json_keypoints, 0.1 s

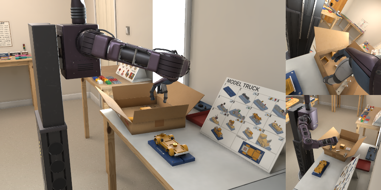R 372 -118 180, -12 -6 -99, -44 90 0, 56, tips 13 5 105, 20 73 105, 5 73 105, -8 34 55, -18 33 50. Base. Camera -217 -1262 575, 39 88 -28, 91 -41 -1
{"arm": {"points": [386.9, -110.9, 298.9, 389.0, -151.8, 179.9, 355.9, -83.6, 180.0], "thumb": [13.0, 4.7, 104.6], "index": [19.9, 73.2, 105.3], "middle": [5.5, 73.0, 105.3], "ring": [-8.1, 34.3, 55.2], "little": [-17.6, 33.2, 49.9]}, "base": [0.0, 0.0, 0.000]}

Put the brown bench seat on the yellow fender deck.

{"arm": {"points": [386.3, -110.1, 298.9, 388.2, -151.1, 180.0, 355.2, -83.0, 180.0], "thumb": [13.0, 4.8, 104.6], "index": [19.9, 73.3, 105.3], "middle": [5.5, 73.2, 105.3], "little": [-17.9, 33.3, 49.4]}, "base": [2.4, 0.0, 0.000]}
